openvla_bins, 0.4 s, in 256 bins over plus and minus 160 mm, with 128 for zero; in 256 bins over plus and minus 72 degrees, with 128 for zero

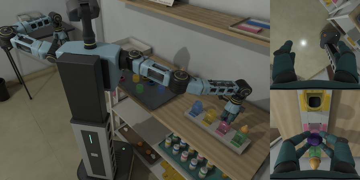R 518 164 1026, 0 79 62, 77 -39 50, 20, tips 19 -18 130, 19 18 130, -19 19 130, -19 -19 130. L -527 -304 1348, 0 78 62, 99 11 -13, 112, tips 19 66 131, 19 -66 131, -19 -66 131, -19 66 131. Base. Camera 893, 0 -78 -62

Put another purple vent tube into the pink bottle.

128 128 128 128 128 128 69 128 118 130 128 143 132 128 143 132 128 113 132 128 128 128 128 128 128 255 128 128 128 128 128 128 128 128 128 128 128 128 128 128 128
